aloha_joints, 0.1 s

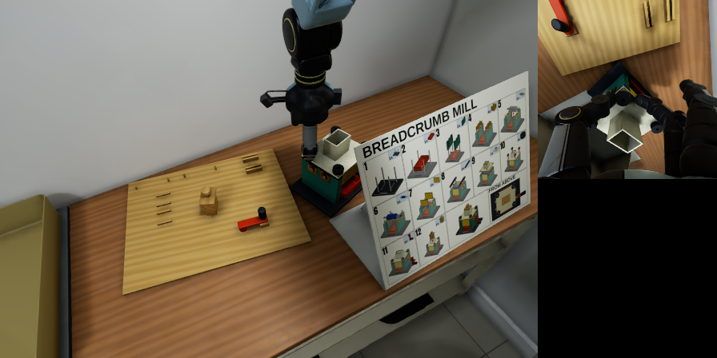R joints -10 39 -11 110 11 30 22, 696 6 147, 4 -2 -100, 87 -50 5, 29, tips 0 -30 176, 30 94 177, 0 23 178, -30 98 175. Torso joints 628. Base. Camera 220 311 653, 62 -25 -74, -45 -89 -8
[-0.172, 0.680, -0.192, 1.913, 0.194, 0.524, 0.377, 0.19, 0.000, -0.030, 0.176, 0.030, 0.094, 0.177, 0.000, 0.023, 0.178, -0.030, 0.098, 0.175, 0.628, 0.000, 0.000, 0.000]

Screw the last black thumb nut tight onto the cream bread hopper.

[-0.189, 0.698, -0.196, 1.873, 0.194, 0.544, 0.397, 0.18, 0.000, -0.027, 0.176, 0.030, 0.094, 0.177, 0.000, 0.023, 0.178, -0.030, 0.098, 0.176, 0.628, 0.000, 0.000, 0.000]
